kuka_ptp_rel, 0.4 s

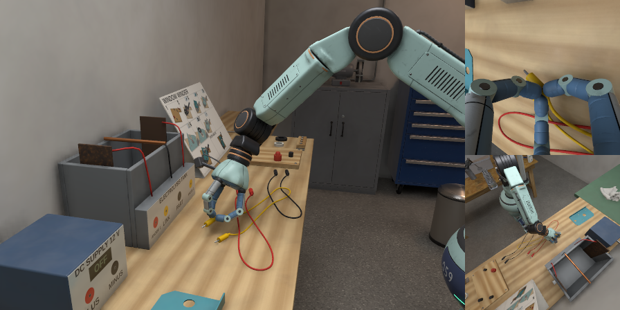R joints 19 42 87 55 45 68, 605 -78 38, 36 44 -82, -50 -65 -57, 5, tips 0 -10 130, 9 4 132, -10 4 132. Torso joints 262. Camera 516 731 470, 5 -95 -31, -100 -6 1

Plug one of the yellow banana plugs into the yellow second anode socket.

PTP_REL {A1 0.01, A2 -0.22, A3 0.04, A4 -0.15, A5 0.10, A6 0.21}
GRIP(0.0)
SET_index({index_x -0.4, index_y -1.0, index_z -0.5})
SET_middle({middle_x 0.9, middle_y -0.9, middle_z -0.2})
